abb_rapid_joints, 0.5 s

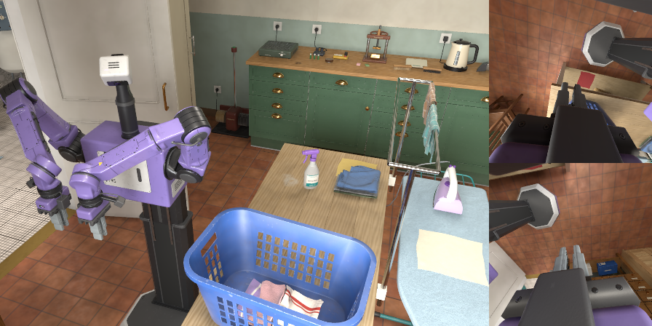R joints 159 16 42 113 -8 -75 -18, 401 -74 1177, 0 0 -100, 100 0 0, 13. L joints 154 20 47 113 -13 -79 -11, 404 71 1177, 0 0 -100, -100 0 0, 12. Torso joints 840. Base. Camera 1190 790 2032, -81 -25 -53, -30 96 -1
T_ROB_R: MoveAbsJ [158.9,15.8,41.8,113.3,-7.7,-75.1,-17.7], vmax, fine, tool0;
T_ROB_R: g_MoveTo 13.3;
T_ROB_L: MoveAbsJ [153.8,20.0,46.8,112.8,-13.3,-78.6,-11.3], vmax, fine, tool0;
T_ROB_L: g_MoveTo 11.5;
Set_torso [840.2];
Set_base [0.0,0.0,0.0];

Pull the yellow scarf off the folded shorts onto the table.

T_ROB_R: MoveAbsJ [159.1,15.9,41.8,113.7,-7.7,-75.0,-17.6], vmax, fine, tool0;
T_ROB_L: MoveAbsJ [154.0,20.1,46.8,113.1,-13.3,-78.5,-11.2], vmax, fine, tool0;
Set_base [-130.3,0.0,0.0];
